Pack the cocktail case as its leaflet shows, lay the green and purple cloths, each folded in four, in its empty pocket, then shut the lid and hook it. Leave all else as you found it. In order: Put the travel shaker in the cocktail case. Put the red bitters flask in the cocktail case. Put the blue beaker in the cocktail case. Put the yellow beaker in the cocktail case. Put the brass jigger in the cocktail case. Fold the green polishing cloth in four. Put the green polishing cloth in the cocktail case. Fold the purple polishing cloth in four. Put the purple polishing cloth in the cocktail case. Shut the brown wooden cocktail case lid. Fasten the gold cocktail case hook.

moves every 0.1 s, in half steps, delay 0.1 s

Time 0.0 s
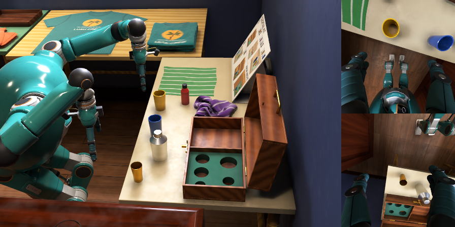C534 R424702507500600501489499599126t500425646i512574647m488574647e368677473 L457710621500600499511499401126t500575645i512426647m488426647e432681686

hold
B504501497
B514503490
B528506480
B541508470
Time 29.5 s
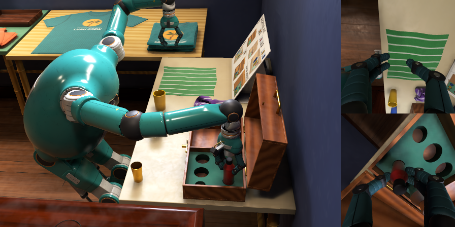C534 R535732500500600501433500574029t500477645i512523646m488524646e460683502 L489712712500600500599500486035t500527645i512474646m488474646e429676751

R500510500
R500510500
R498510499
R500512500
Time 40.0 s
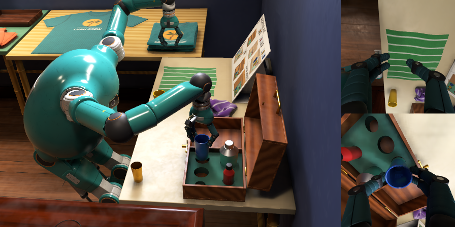C534 R515725531500600500421500561047t500468645i512532646m488532646e450678494 L489712712500600500599500486035t500527645i512474646m488474646e429677751

R500510500
R500510500
R500510500
R500512500
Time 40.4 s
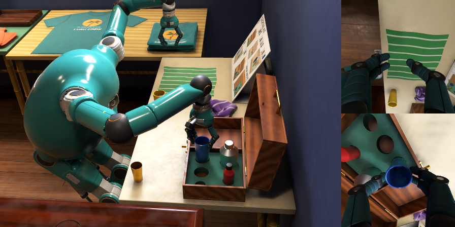C534 R515727531500600500421500561047t500468645i512532646m488532646e450679494 L489712712500600500599500486035t500527645i512474646m488474646e429677751

R500512500
R500510500
R500510500
R500510500
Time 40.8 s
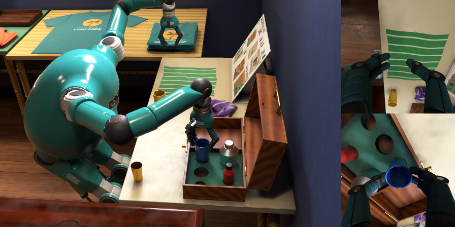C534 R515730531500600500421500561047t500468645i512532646m488532646e450680493 L489712712500600500599500486035t500527645i512474646m488474646e429677751

R500510500
R500512500
R500512500
R500512500
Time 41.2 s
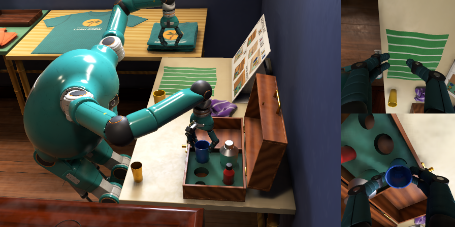C534 R515732531500600500421500561047t500468645i512532646m488532646e450681493 L489712712500600500599500486035t500527645i512474646m488474646e429677751

R500510500
R500508500
R500508500
hold
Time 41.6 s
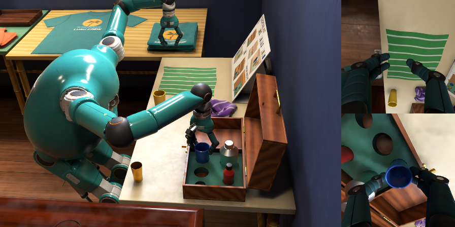C534 R515735531500600500421500561047t500468645i512532646m488532646e450682493 L489712712500600500599500486035t500527645i512474646m488474646e429677750

hold
R500500500
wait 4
Rt500508498i500494499m500494499
Rt500500501i500499500m500499500
Rt500499500i500502500m500502500
Rt500498500i500503500m500503500
Rt500497499i500504500m500504500
Rt500492500i500507500m500507500
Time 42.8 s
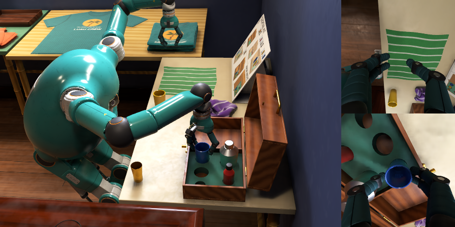C534 R515734531500600500421500561051t500466646i512533646m488533646e450682493 L489712712500600500599500486035t500527645i512474646m488474646e429677751

Rt500493500
hold
hold
hold
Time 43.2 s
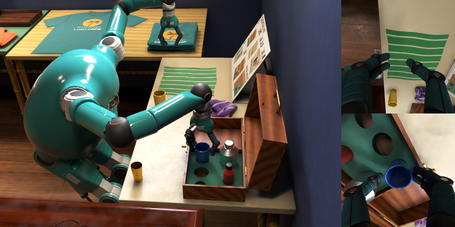C534 R515735531500600500421500561064t500458645i512540646m488540646e450682493 L489712712500600500599500486035t500527645i512474646m488474646e429677751

R500492500
R500478500
R497462508
R490452522500498500500
R480460547t500493500i500508500m500507500
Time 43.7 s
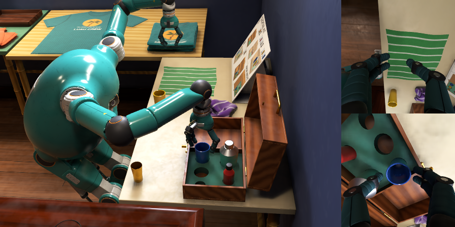C534 R515730531500600500421500561065t500458645i512540646m488541646e450680493 L489712712500600500599500486035t500527645i512474646m488474646e429677750

R471478570500496500500
R464492587500496500500
R460498592500496500500
R460502596500496500500e528488529
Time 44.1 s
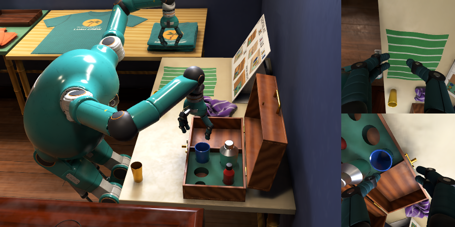C534 R509724545501600500419501559078t500452645i512547646m488547646e453678496 L489712712500600500599500486035t500527645i512474646m488474646e429677751

R460504596500494500500
R460504596502494501500
R460502596502496501500
R460504596502496501500
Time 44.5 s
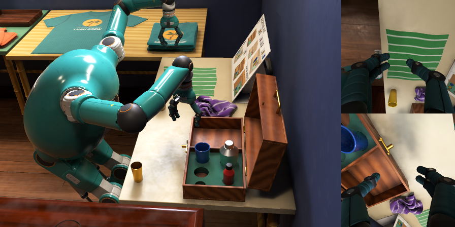C534 R500725566501600500417501556079t500451645i512548646m488547646e460676503 L489712712500600500599500486035t500527645i512474646m488474646e429677750

R460504596500494500500
R458502595500494500500
R458502595502496501500e537484570
R460502596502496501500
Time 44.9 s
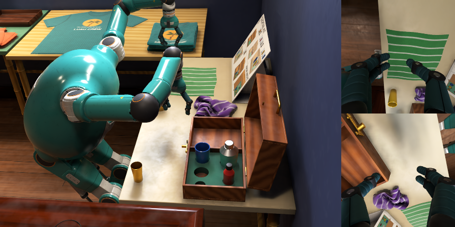C534 R492726587501600499415501553079t500451645i512548646m488547646e469674516 L489712712500600500599500486035t500527645i512474646m488474646e429677750

R460504596502494501500
R460504596500494500500
R460502596500496500500
R461502595502496501500
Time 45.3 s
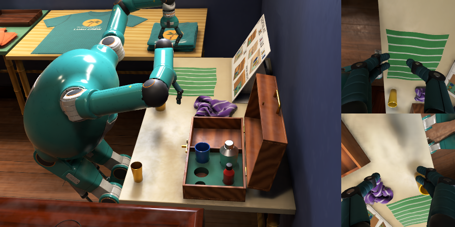C534 R483726608500600500413501550079t500451645i512548646m488547646e476671533 L489712712500600500599500486035t500527645i512474646m488474646e429676751

R462504590502494501500
R467502575
R478502553
R487500530
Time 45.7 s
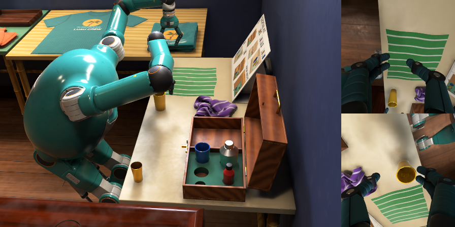C534 R475727627500600499412500547079t500451645i512548646m488547646e480670552 L489712712500600500599500486035t500527645i512474646m488474646e429676750

R495500511
R499500502501498498500
hold
hold
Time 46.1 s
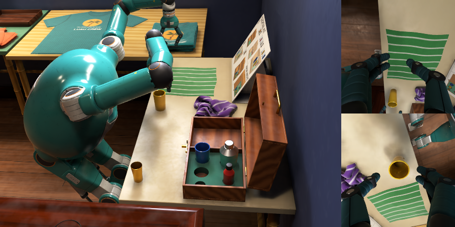C534 R474727630500600500412500547079t500451645i512548646m488547646e480669556 L489712712500600500599500486035t500527645i512474646m488474646e429676750

R500508500
R499518502
R499530502
R499538502
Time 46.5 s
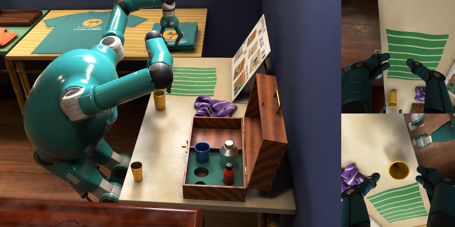C534 R474729631501600500411501547079t500451645i512548646m488547646e480670556 L489712712500600500599500486035t500527645i512474646m488474646e429676751

R499534502
R502524501
R500512500
R500504500
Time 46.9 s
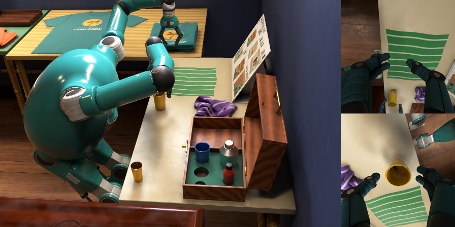C534 R473735631501600500411501547079t500451645i512548646m488547646e481674556 L489712712500600500599500486035t500527645i512474646m488474646e429676751

hold
Rt500506500i500495500m500495500
Rt500513500i500487500m500487500
Ri500487500
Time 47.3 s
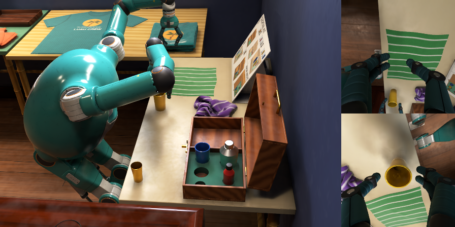C534 R473736631501600500411501547074t500454645i512545646m488545646e481674556 L489712712500600500599500486035t500527645i512474646m488474646e429676751

Rt500511500i500488500m500488500
Rt500501500i500499500m500499500
Rt500506499i500496500m500495500
Rt500511498i500492499m500492499
Rt500516497i500488498m500488498
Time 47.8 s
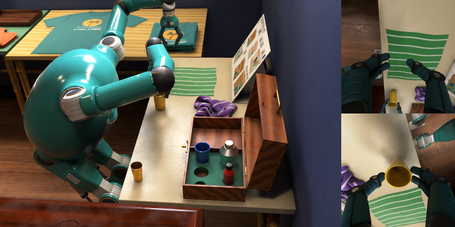C534 R473736631501600500411501547052t500465645i512534646m488534646e481674556 L489712712500600500599500486035t500527645i512474646m488474646e429676751

R500498500m500488498
R501488496t500516497i500488498m500487498
R504474488
R510460468m500486497
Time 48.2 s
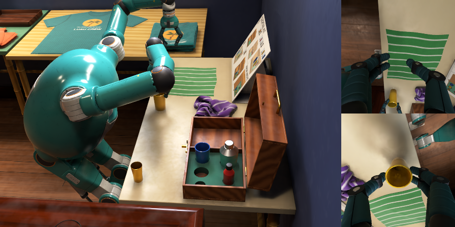C534 R473736631501600500411501547048t500468645i512532646m488532646e481674556 L489712712500600500599500486035t500527645i512474646m488474646e429676751

R519454445t500515496
R528458422
R532464405
R534470399499500502500e473492403
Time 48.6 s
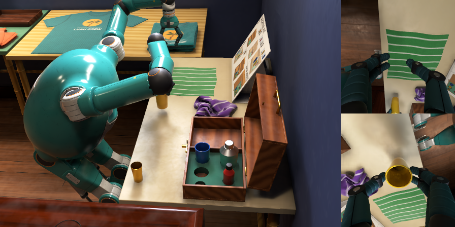C534 R477726620501600500411501546047t500468645i512532646m488532646e479670544 L489712712500600500599500486035t500527645i512474646m488474646e429676751

R534470399
R534468399
R534468399
R534470399
